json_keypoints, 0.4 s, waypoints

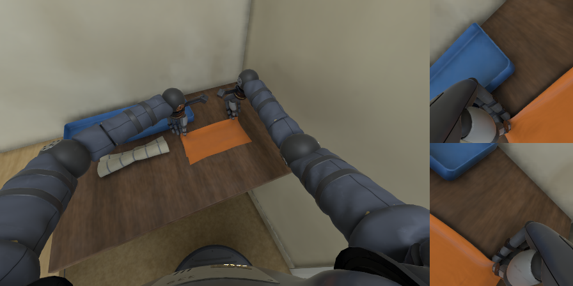R 697 -131 28, -24 -10 -97, 89 37 -26, 0, tips 14 40 124, 20 52 126, 4 51 125, -13 50 122, -28 52 109. L 622 85 29, -25 -7 -97, -93 -24 26, 0, tips 14 -38 124, 19 -52 126, 4 -52 125, -13 -50 122, -28 -52 109. Base. Head -5 53. Camera 125 -5 605, 59 -5 -80, -8 -100 0
{"right": {"points": [725.7, -119.9, 144.3, 688.1, -135.1, 31.0, 705.9, -127.6, 25.8], "thumb": [14.1, 39.9, 123.7], "index": [19.8, 52.4, 126.1], "middle": [3.8, 50.8, 125.1], "ring": [-13.0, 50.0, 122.2], "little": [-28.2, 51.9, 109.3]}, "left": {"points": [652.5, 93.4, 144.7, 612.8, 82.9, 31.5, 631.5, 87.7, 26.3], "thumb": [14.3, -38.3, 124.3], "index": [19.1, -52.1, 125.7], "middle": [4.2, -52.0, 124.9], "ring": [-12.6, -49.7, 121.7], "little": [-28.1, -51.6, 109.5]}, "base": [0.0, 0.0, 0.000], "head": [-0.081, 0.930]}

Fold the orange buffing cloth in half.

{"right": {"points": [724.7, -120.7, 145.0, 675.2, -141.2, 34.9, 718.0, -123.4, 22.8], "thumb": [15.4, 25.2, 124.4], "index": [20.9, 69.1, 125.8], "middle": [3.7, 67.5, 124.9], "ring": [-12.2, 67.0, 121.9], "little": [-27.4, 68.1, 109.5]}, "left": {"points": [651.5, 93.4, 144.5, 599.4, 79.8, 34.6, 644.5, 91.3, 22.3], "thumb": [14.8, -24.8, 123.9], "index": [20.8, -68.7, 124.7], "middle": [4.3, -67.2, 124.8], "ring": [-12.3, -68.0, 121.8], "little": [-28.6, -68.7, 110.1]}}
